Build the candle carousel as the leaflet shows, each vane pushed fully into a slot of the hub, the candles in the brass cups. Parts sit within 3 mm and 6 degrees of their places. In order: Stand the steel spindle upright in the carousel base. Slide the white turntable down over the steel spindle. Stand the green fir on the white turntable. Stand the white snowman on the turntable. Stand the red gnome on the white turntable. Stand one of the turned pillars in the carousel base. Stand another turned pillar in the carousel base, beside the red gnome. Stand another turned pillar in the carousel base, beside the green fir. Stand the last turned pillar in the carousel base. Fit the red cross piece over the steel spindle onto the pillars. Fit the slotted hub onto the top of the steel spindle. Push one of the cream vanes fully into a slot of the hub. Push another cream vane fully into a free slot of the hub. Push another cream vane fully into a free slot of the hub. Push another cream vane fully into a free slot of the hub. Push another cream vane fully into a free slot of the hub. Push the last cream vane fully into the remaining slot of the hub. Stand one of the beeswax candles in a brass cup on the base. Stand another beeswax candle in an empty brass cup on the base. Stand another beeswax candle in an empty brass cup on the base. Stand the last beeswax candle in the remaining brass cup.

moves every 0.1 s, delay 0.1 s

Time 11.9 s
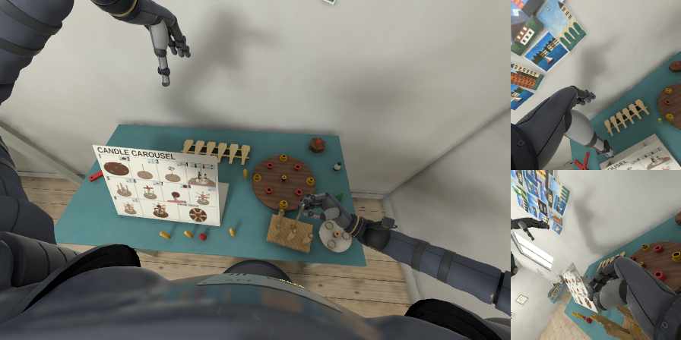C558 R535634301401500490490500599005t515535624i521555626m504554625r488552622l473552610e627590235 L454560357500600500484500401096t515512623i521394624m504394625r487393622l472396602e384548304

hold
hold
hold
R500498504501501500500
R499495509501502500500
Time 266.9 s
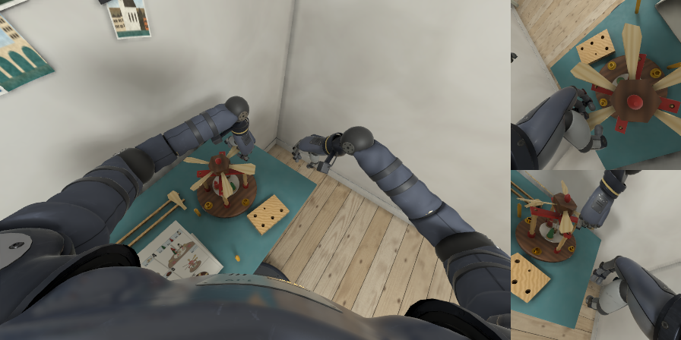C558 R542639345503600505429499570030t515525624i524569625m507570626r491540565l479539560e606604265 L478648365453579539433440543020t517478607i517431608m506457570r490459562l478461557e425596312

Li499496499m500500503
Lr500500502l501500502
Lm500500502
Lr500500501
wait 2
L502496498
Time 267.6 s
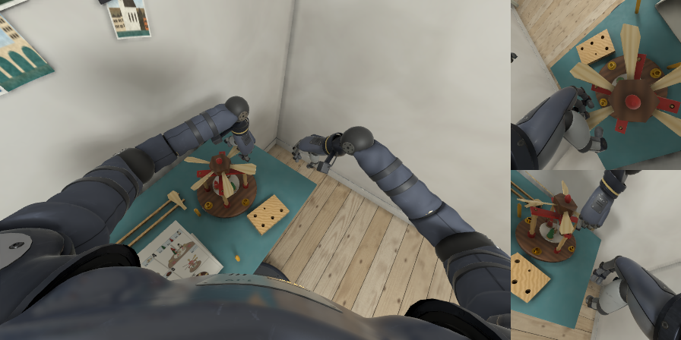C558 R542639345503600505429499570030t515525624i524569625m507570626r491540565l479539560e606604265 L478648365453579539433440543025t516481607i516425608m506457574r490459566l479461559e425596312

L505491496
L509484493
L511479492500499500500
L509477496500496498500
L505476502499492496500
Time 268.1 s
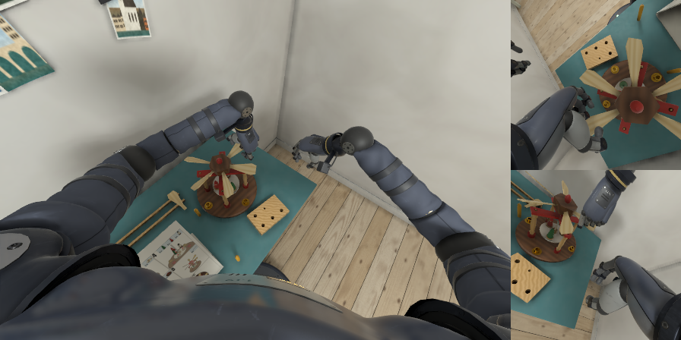C558 R542639345503600505429499570030t515525624i524569625m507570626r491540565l479539560e606604265 L482641362453580538432440542025t516481607i516425607m506457574r490459566l479461559e426595313

L497474504498488494500
L489473502498486492500
L478476498499485492500
L466481492498486493500
L457489487498489495500
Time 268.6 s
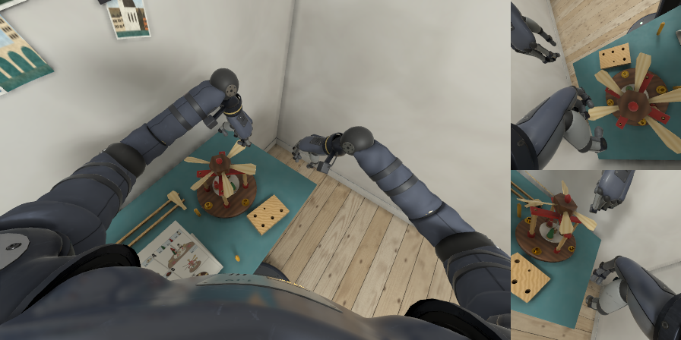C558 R542639345503600505429499570030t515525624i524569625m507570626r491540565l479539560e606604265 L476628361456586525417451525025t516481607i516425607m506457574r490459566l479461559e420593313

L452495484499491496500
L450499482499492496500
L449500482499492496500
L449502483499492496500
L450504483499491496500
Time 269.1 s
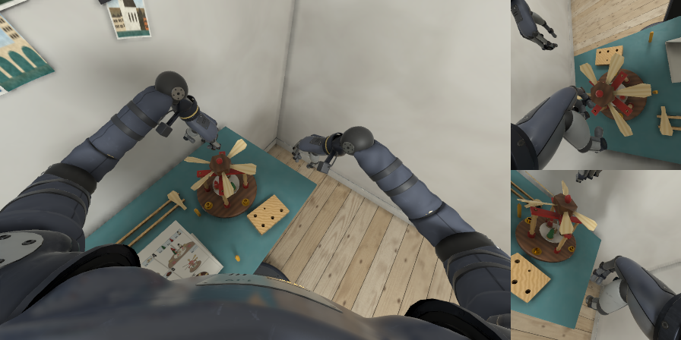C558 R542639345503600505429499570030t515525624i524569625m507570626r491540565l479539560e606604265 L450626352461590517410459511025t516481607i516425607m506457574r490459566l479461559e397592299

L451508482498490495500
L451513483498489494500
L453519484498487494500
L456524485498485493500
L462530487499485492500
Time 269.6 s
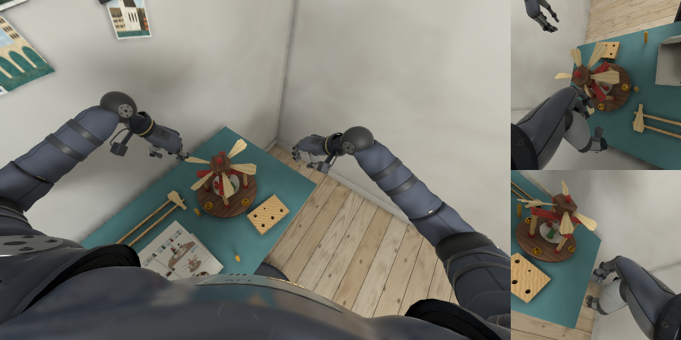C558 R542639345503600505429499570030t515525624i524569625m507570626r491540565l479539560e606604265 L424633343468595506405469492025t516481607i516425607m506457574r490459566l479461559e376584277

L468534489499484492500
L475538491498484492500
L480541493498484492500
L486544495498484492500
L491546496499484492500
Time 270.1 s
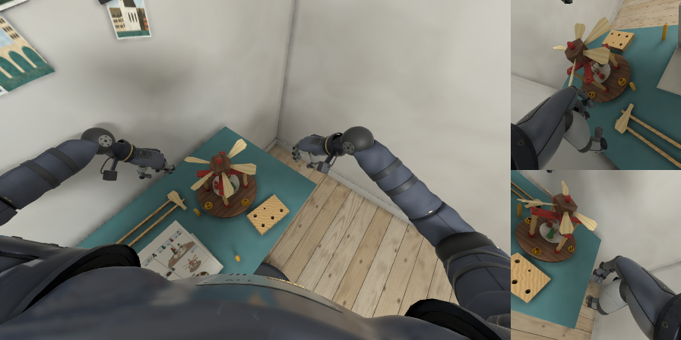C558 R542639345503600505429499570030t515525624i524569625m507570626r491540565l479539560e606604265 L409653337484599495408483464025t516481607i516425607m506457574r490459566l479461559e369579263

L495547498499484492500
L497548499499484492500
L500549500499484492500
L502549500498484492500
L502543500499486493500
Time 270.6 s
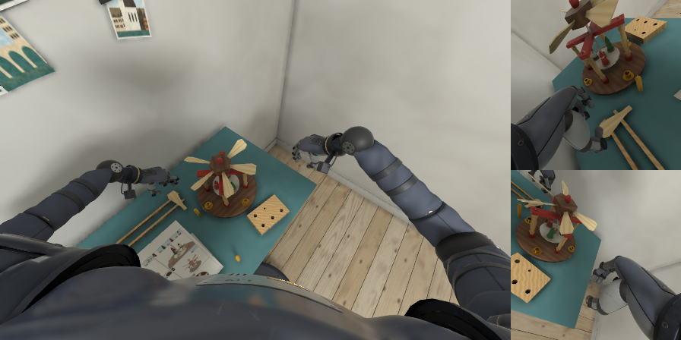C558 R542639345503600505429499570030t515525624i524569625m507570626r491540565l479539560e606604265 L408680336502599490422495438025t516481607i516425607m506457574r490459566l479461559e376595259

L502535500499489495500
L501525500500492497500
L501515500500495498500
L500506500
L500501500
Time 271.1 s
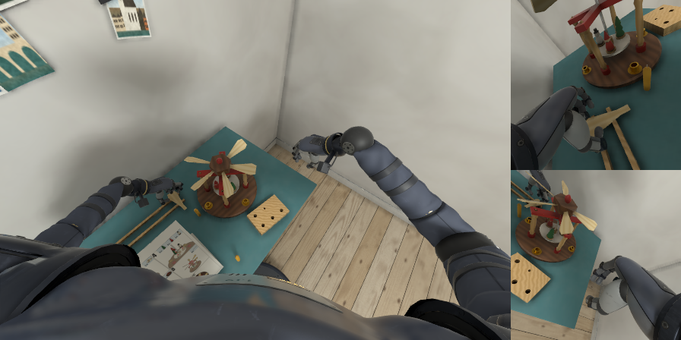C558 R542639345503600505429499570030t515525624i524569625m507570626r491540565l479539560e606604265 L409695336512599489433500426025t516481607i516425607m506457574r490459566l479461559e386607258

hold
hold
L501503500
L501508499
L502513498
L502515498
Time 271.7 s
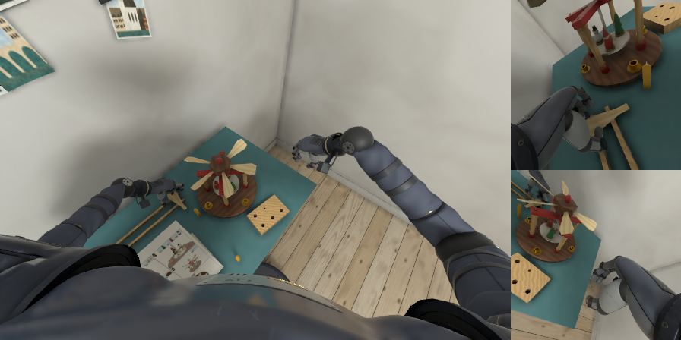C558 R542639345503600505429499570030t515525624i524569625m507570626r491540565l479539560e606604265 L409697336512599489433500426025t516481607i516425607m506457574r490459566l479461559e387608259

L502514498
L501510499
hold
L500501499
Lt501497499i501504500
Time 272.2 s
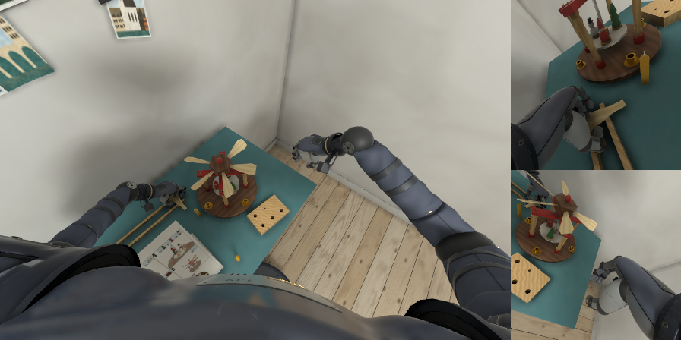C558 R542639345503600505429499570030t515525624i524569625m507570626r491540565l479539560e606604265 L410702335512599489433500426025t516481607i516425607m506457574r490459566l479461559e391611260

Lt501496499i501505500
Li501505500
Lt500498500i500505500
Li500505500
Lt500497500i500505500
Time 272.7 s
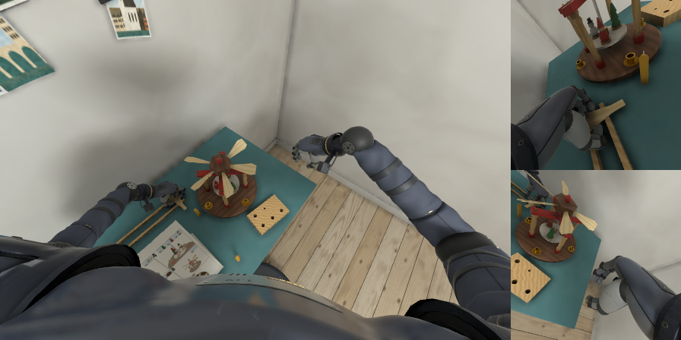C558 R542639345503600505429499570030t515525624i524569625m507570626r491540565l479539560e606604265 L410703335512599489433500426017t517476606i517432608m506457574r490459566l479461559e391611260

Lt501497500i501505500
Lt500501500i500501500
Lt500500499i500501499m500500499r500500499l500500499
Lm500500498r500500498l500500498
Lt500497499i500502499m500500497
L500497500r500500498l500499498
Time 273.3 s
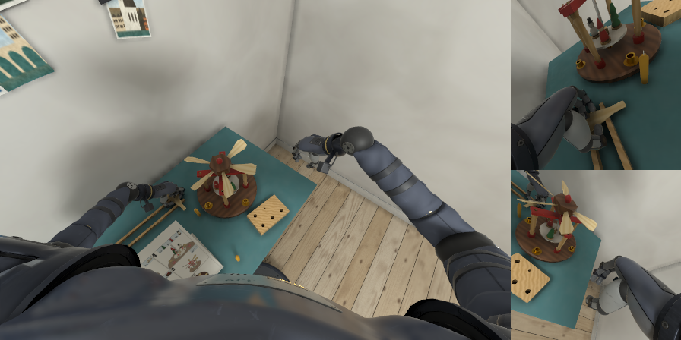C558 R542639345503600505429499570030t515525624i524569625m507570626r491540565l479539560e606604265 L410703335512599489433500426015t517476606i517435607m506457573r490459565l479461558e391611260

L500494500t500498500
L500489500m500500499
L500487500
L500488500
L500492500
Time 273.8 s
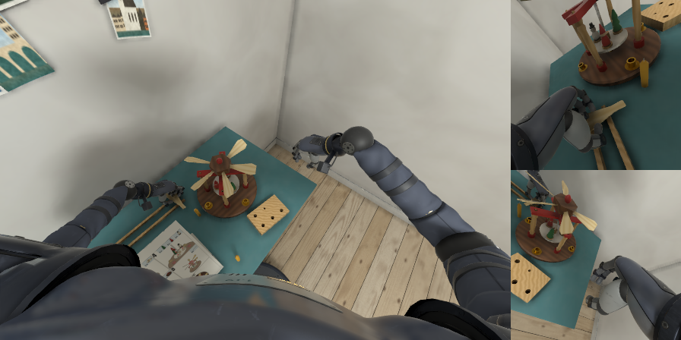C558 R542639345503600505429499570030t515525624i524569625m507570626r491540565l479539560e606604265 L410698335512599489433500426014t517475607i517434608m506457571r490459563l478460557e388609258

L500496501
hold
hold
hold
L501495500
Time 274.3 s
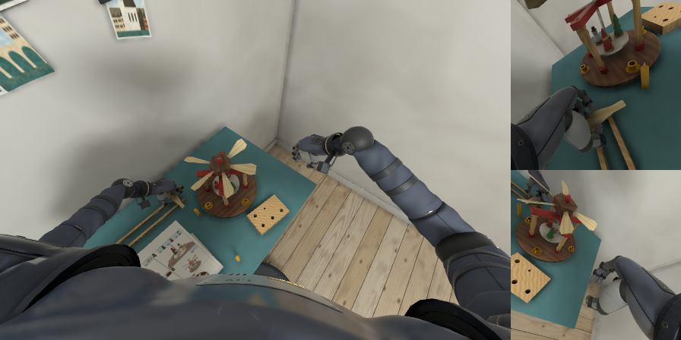C558 R542639345503600505429499570030t515525624i524569625m507570626r491540565l479539560e606604265 L410696335512599489433500426014t517475607i517434608m506457570r490459563l478460557e387608258

L502488501e491491499
L502478502500501501500
L503469502499501501500
L504459504499501501500
L505451505499501502500
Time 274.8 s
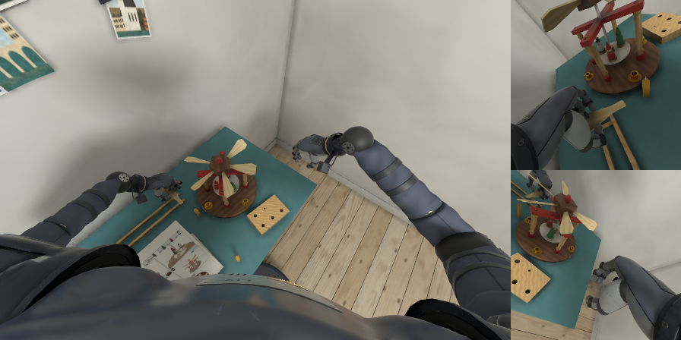C558 R542639345503600505429499570030t515525624i524569625m507570626r491540565l479539560e606604265 L411685336510599489432499427014t517475607i517434608m506457570r490459563l478460557e381602257

L506448505499502502500
L506448505499502502500
L506448506
L508448507499502502500
L512450511498503504500
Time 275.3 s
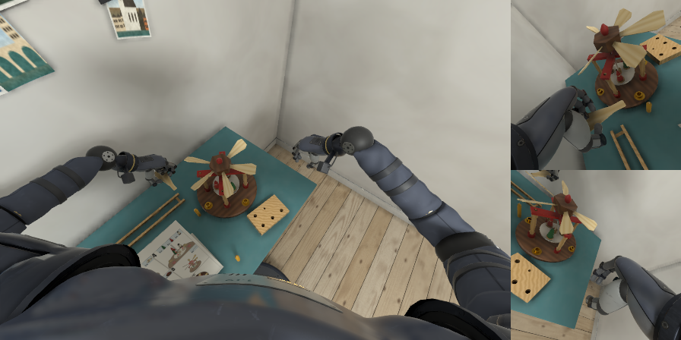C558 R542639345503600505429499570030t515525624i524569625m507570626r491540565l479539560e606604265 L414657339506599487430495429014t517475607i517434608m506457570r490459563l478460557e370585258

L517454516497504506500
L525464523496506508500e516518531
L532474530496508511500e530532544
L537486535495510513500
L538496538495510514500
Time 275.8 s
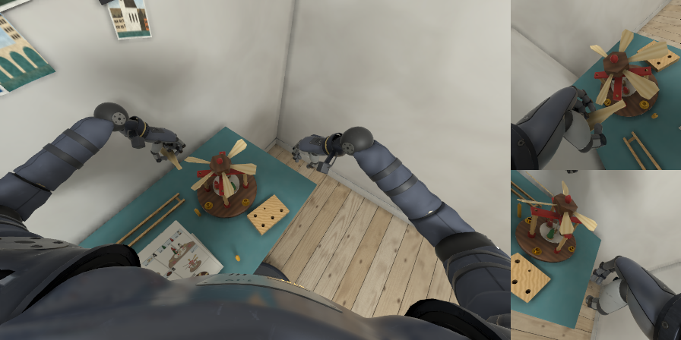C558 R542639345503600505429499570030t515525624i524569625m507570626r491540565l479539560e606604265 L426637351489598482425479438014t517475607i517434608m506457570r490459563l478460557e375587273

L540502538495510514500
L540505536495510514500
L539509535496510514500
L537513533497510513500
L530516527497508511500
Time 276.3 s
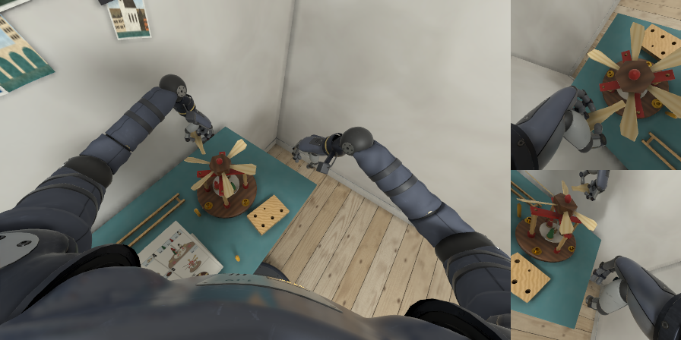C558 R542639345503600505429499570030t515525624i524569625m507570626r491540565l479539560e606604265 L446640371460589477423454456014t517475607i517434608m506457570r490459563l478460557e403593304

L523518520498506508500
L515516507499504504500
L510512496500502502500
L506507490
L504503489
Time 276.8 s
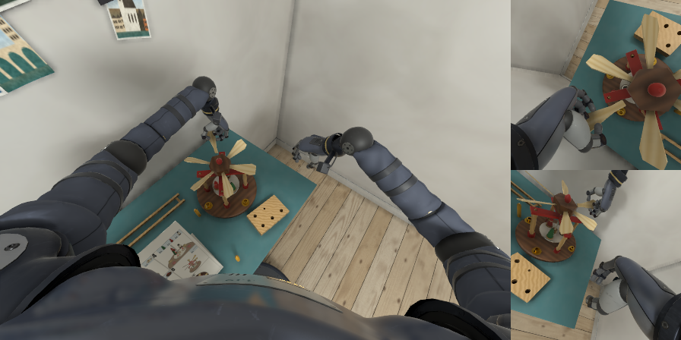C558 R542639345503600505429499570030t515525624i524569625m507570626r491540565l479539560e606604265 L456647376448582477426443464014t517475607i517434608m506457570r490459563l478460557e422592314

hold
L500501498
hold
hold
hold
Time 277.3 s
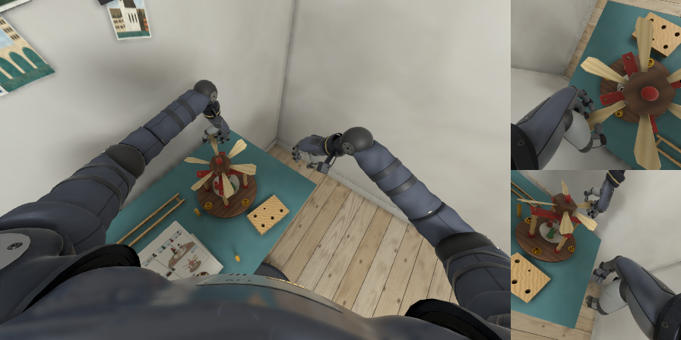C558 R542639345503600505429499570030t515525624i524569625m507570626r491540565l479539560e606604265 L456648374448583478426444463014t517475607i517434608m506457570r490459563l478460557e420593312

L500500499501500501500
L501500498
L501501498
L501501497
L502501496
L502500495
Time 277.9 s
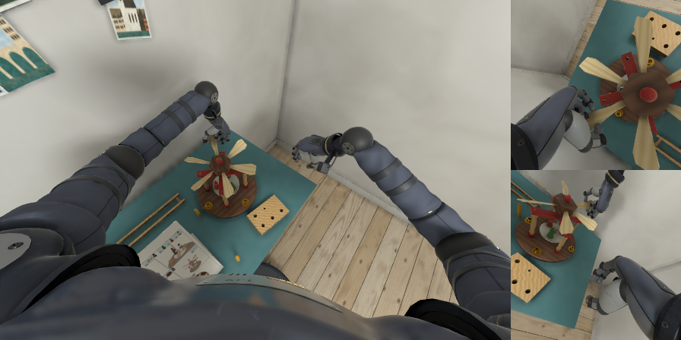C558 R542639345503600505429499570030t515525624i524569625m507570626r491540565l479539560e606604265 L457648373448582478426443463014t517475607i517434608m506457570r490459563l478460557e420594312

L501500496
L501501497
hold
L500500500
hold
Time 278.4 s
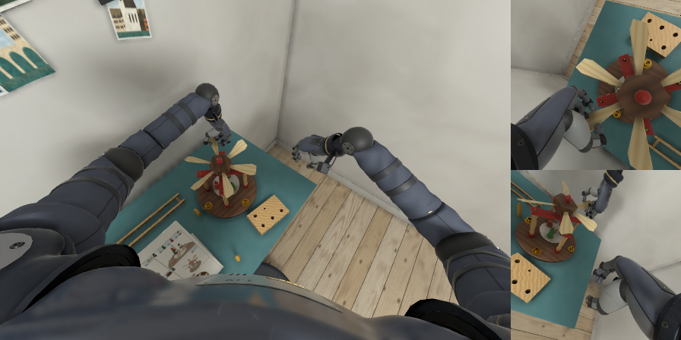C558 R542639345503600505429499570030t515525624i524569625m507570626r491540565l479539560e606604265 L457648371448582478426443463014t517475607i517434608m506457570r490459563l478460557e419595311

hold
L502500497499501501500
L503500493
L504501492500502501500
L503501492
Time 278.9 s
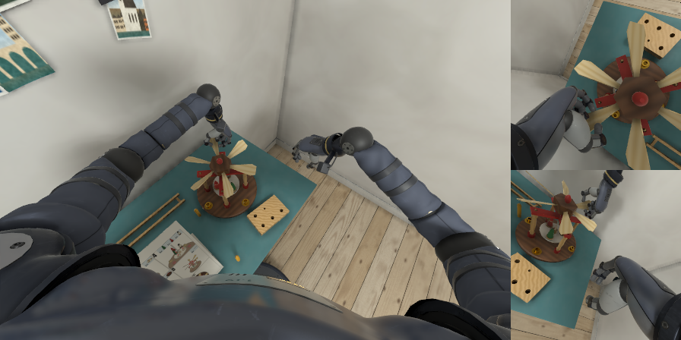C558 R542639345503600505429499570030t515525624i524569625m507570626r491540565l479539560e606604265 L458648370447582478426442464014t517475607i517434608m506457570r490459563l478460557e419595311

L501500495500500501500
hold
L500500500
hold
hold
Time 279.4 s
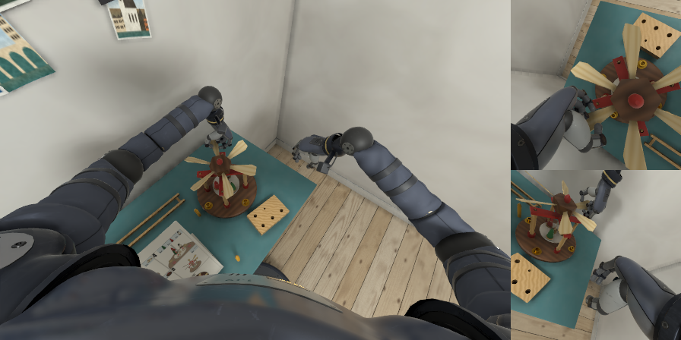C558 R542639345503600505429499570030t515525624i524569625m507570626r491540565l479539560e606604265 L459649368446581479427442465014t517475607i517434608m506457570r490459563l478460557e419596310

L500500500
Li500502500
Li500501500
Lt500501500i500499500
Lt500502500i500498499
Lt500504501i500497500
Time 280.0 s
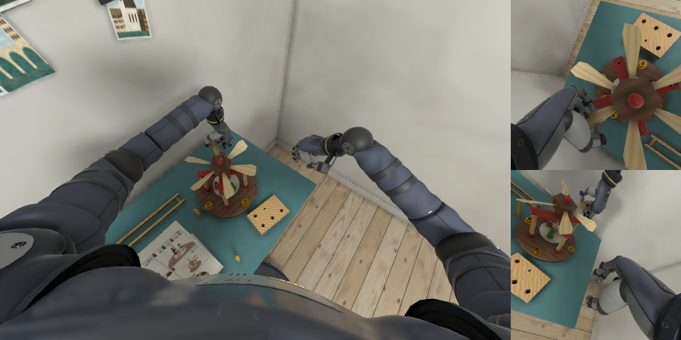C558 R542639345503600505429499570030t515525624i524569625m507570626r491540565l479539560e606604265 L459649368446581479427442465015t517475607i517434608m506457570r490459563l478460557e419596310

Lt499506500i499493500m500500501r500500501l500500501
Lt499504500i499493500m500500502r500500502
Lm500500503l500500502
Lr500500502
hold
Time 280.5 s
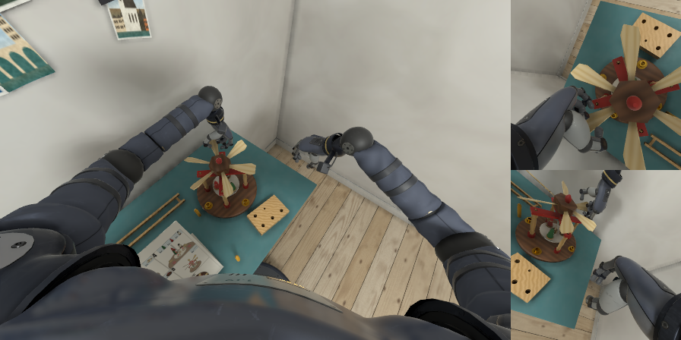C558 R542639345503600505429499570030t515525624i524569625m507570626r491540565l479539560e606604265 L459649368446581479427442465025t516481607i516426608m506457572r490459564l478460558e419596310

Ll501501501
Lm500500501
hold
hold
L502497501
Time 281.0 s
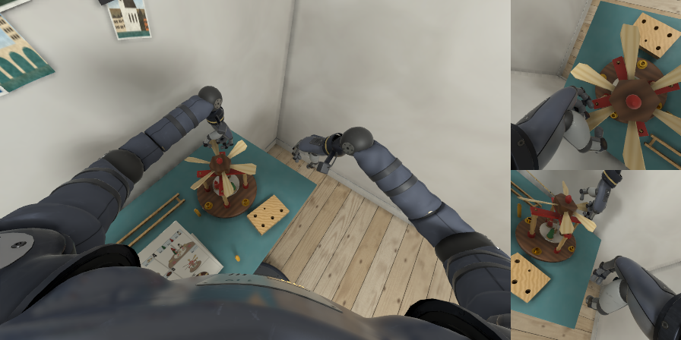C558 R542639345503600505429499570030t515525624i524569625m507570626r491540565l479539560e606604265 L459649368446581479427442465025t516481607i516425608m506457574r490460566l479461559e419596310

L504494501
L508488503
L510482504
L509479503
L507479502
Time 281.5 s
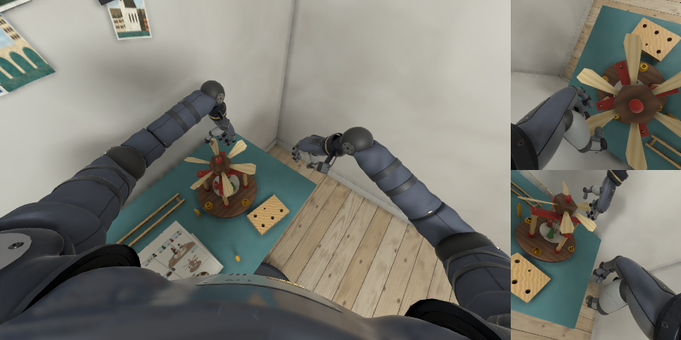C558 R542639345503600505429499570030t515525624i524569625m507570626r491540565l479539560e606604265 L462644369446581479427442465025t516481607i516425608m506457574r490460566l479461559e421594312

L504484501
L501490500t500500499
L500495500
hold
hold
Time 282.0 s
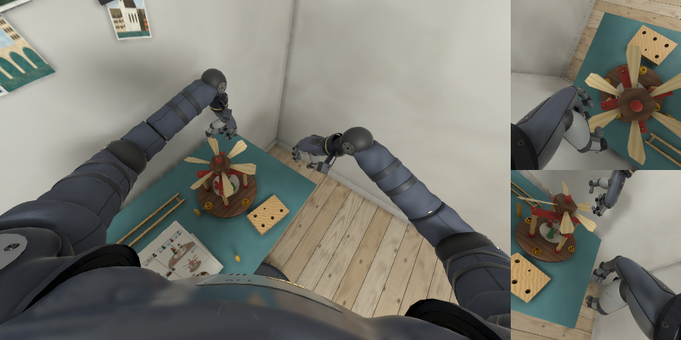C558 R542639345503600505429499570030t515525624i524569625m507570626r491540565l479539560e606604265 L464636370446581479427442465025t516481606i516425608m506457574r490460566l479461559e422591314

hold
Lt501502504i499497506
Lt503509512i498488514
Lt502519517i499477516
Lt499526512i500475508
Lt499521504
